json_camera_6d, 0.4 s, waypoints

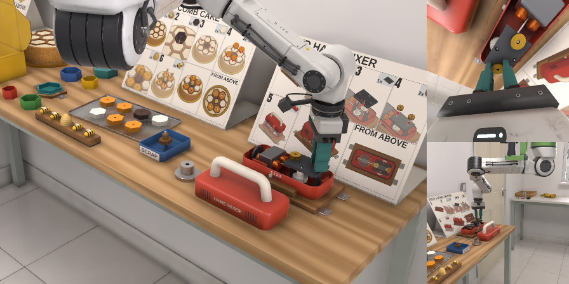R 232 44 1259, -3 88 48, -5 -48 88, 24. Base. Camera 722, 3 -88 -48
{"arm": {"position": [0.232, 0.044, 1.259], "rotation": [-0.998, -0.003, -0.064, -0.054, -0.478, 0.877], "gripper": 0.024}, "base": [0.000, 0.000, 0.000]}

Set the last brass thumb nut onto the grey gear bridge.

{"arm": {"position": [0.233, 0.044, 1.260], "rotation": [-0.999, -0.024, -0.029, -0.014, -0.479, 0.878], "gripper": 0.039}, "base": [0.000, 0.000, 0.000]}
